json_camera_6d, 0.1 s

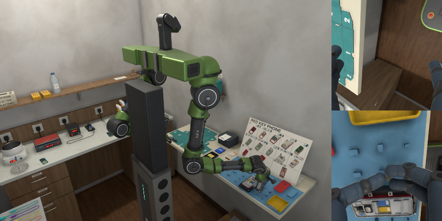R 560 462 1327, 10 90 43, -82 32 -48, 0, tips 0 -9 129, 12 7 130, -12 10 132. L 21 272 1638, 39 67 64, -63 69 -34, 126, tips 0 75 145, 12 -74 147, -12 -74 147. Base. Camera 1931, -6 -91 -41
{"right": {"position": [0.560, 0.462, 1.327], "rotation": [0.567, 0.303, -0.766, -0.817, 0.321, -0.478], "gripper": 0.000, "thumb": [0.000, -0.009, 0.129], "index": [0.012, 0.007, 0.130], "middle": [-0.012, 0.010, 0.132]}, "left": {"position": [0.021, 0.272, 1.638], "rotation": [0.671, 0.269, -0.691, -0.633, 0.693, -0.344], "gripper": 0.126, "thumb": [0.000, 0.075, 0.145], "index": [0.012, -0.074, 0.147], "middle": [-0.012, -0.074, 0.147]}, "base": [0.000, 0.000, 0.000]}

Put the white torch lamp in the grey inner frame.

{"right": {"position": [0.571, 0.432, 1.382], "rotation": [0.689, 0.263, -0.675, -0.718, 0.370, -0.589], "gripper": 0.000, "thumb": [0.000, -0.008, 0.129], "index": [0.012, 0.007, 0.130], "middle": [-0.012, 0.007, 0.130]}, "left": {"position": [0.021, 0.272, 1.638], "rotation": [0.671, 0.270, -0.691, -0.633, 0.693, -0.344], "gripper": 0.126, "thumb": [0.000, 0.075, 0.145], "index": [0.012, -0.074, 0.147], "middle": [-0.012, -0.074, 0.147]}, "base": [0.000, 0.000, 0.000]}
